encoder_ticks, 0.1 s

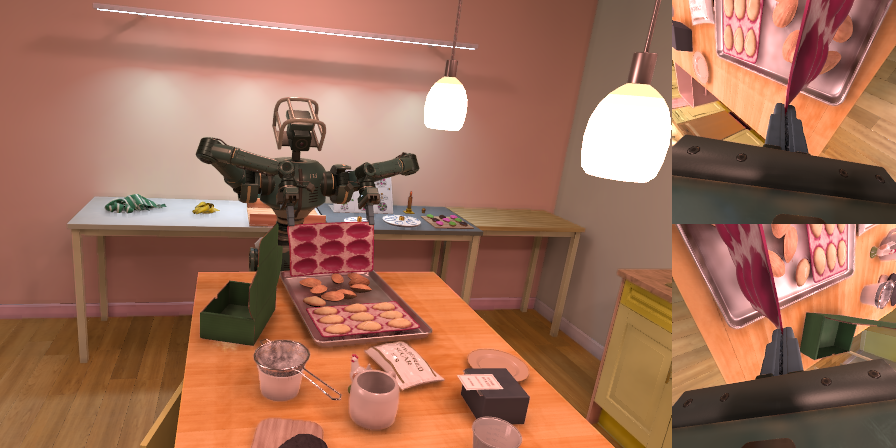R joints 129 33 -112 112 -96 69 -11, 505 -110 220, 58 1 -81, 81 1 58, 1. L joints 129 50 -113 117 -98 71 -21, 503 197 223, 59 -1 -81, -81 -1 -59, 2. Torso joints 485. Base. Camera 2203 -487 730, -91 29 -28, 28 96 8
3512,2428,769,3327,959,2838,1925,1,3518,2614,764,3380,937,2851,1805,2,485,0,0,2048

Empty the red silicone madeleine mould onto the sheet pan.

3499,2415,769,3263,971,2842,1886,0,3500,2587,770,3312,951,2842,1756,0,486,0,0,2048
